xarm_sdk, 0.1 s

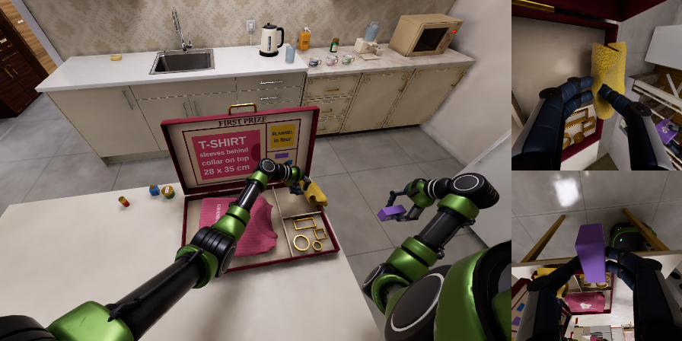R 428 -551 167, -2 26 -97, -100 -7 0, 28, tips 0 -27 146, 12 18 146, -12 18 146. L 611 -268 96, 3 -52 -86, 4 -86 52, 5, tips 0 10 146, 12 -13 147, -12 -11 146. Base. Head -6 49. Camera 112 -11 819, 65 -6 -75, -10 -100 0
right.set_servo_cartesian([427.7, -550.7, 166.7, 179.9, 14.9, -85.8])
right.set_gripper_position(187)
right.move_thumb(0.0, -26.7, 145.6)
right.move_index(11.5, 17.9, 145.7)
right.move_middle(-11.5, 18.5, 146.5)
left.set_servo_cartesian([610.5, -267.9, 95.6, 148.9, -0.2, 2.8])
left.set_gripper_position(31)
left.move_thumb(0.0, 9.7, 146.2)
left.move_index(11.5, -12.6, 147.3)
left.move_middle(-11.5, -11.3, 146.5)
base.move(0.0, 0.0, 0.0)
head.move(-5.7, 48.8)

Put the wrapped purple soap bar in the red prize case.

right.set_servo_cartesian([427.7, -550.7, 167.0, 180.0, 14.9, -85.9])
right.set_gripper_position(85)
right.move_thumb(0.0, -19.1, 144.0)
right.move_index(11.5, 10.7, 143.2)
right.move_middle(-11.5, 13.7, 145.2)
left.set_servo_cartesian([609.4, -250.0, 83.0, 152.0, -0.1, 2.7])
left.set_gripper_position(0)
left.move_thumb(0.0, -1.2, 141.5)
left.move_index(11.5, -3.6, 144.1)
left.move_middle(-11.5, -4.8, 144.2)
